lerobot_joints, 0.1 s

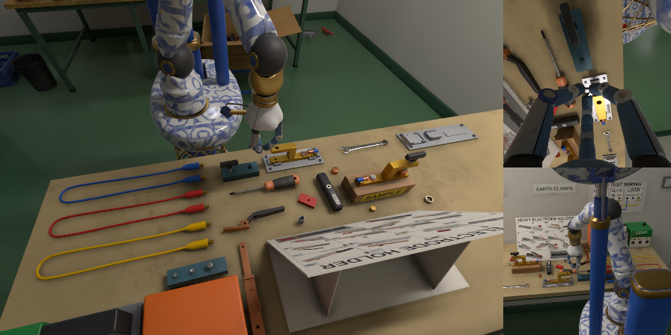R joints -62 13 -34 118 9 52 -113, 375 198 106, -1 0 -100, -73 68 0, 8, tips 0 -12 146, 10 6 146, -10 6 147. Torso joints 450. Base. Camera 812 68 583, -61 14 -78, 22 98 1
{"j1.pos": -62.3, "j2.pos": 13.0, "j3.pos": -33.7, "j4.pos": 118.1, "j5.pos": 9.1, "j6.pos": 51.8, "j7.pos": -113.4, "grip.pos": 6, "thumb_x.pos": 0.0, "thumb_y.pos": -12.5, "thumb_z.pos": 146.4, "index_x.pos": 10.4, "index_y.pos": 5.8, "index_z.pos": 146.5, "middle_x.pos": -10.1, "middle_y.pos": 5.9, "middle_z.pos": 146.5, "t1.pos": 450.0, "forward.pos": 0.0, "left.pos": 0.0, "turn_left.pos": 0.0}

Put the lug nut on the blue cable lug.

{"j1.pos": -70.3, "j2.pos": 16.9, "j3.pos": -38.6, "j4.pos": 114.5, "j5.pos": 12.7, "j6.pos": 53.4, "j7.pos": -88.8, "grip.pos": 0, "thumb_x.pos": 0.0, "thumb_y.pos": -4.4, "thumb_z.pos": 142.5, "index_x.pos": -1.5, "index_y.pos": -0.3, "index_z.pos": 139.7, "middle_x.pos": 1.6, "middle_y.pos": -0.3, "middle_z.pos": 139.8, "t1.pos": 450.0, "forward.pos": 0.1, "left.pos": 0.0, "turn_left.pos": 0.0}
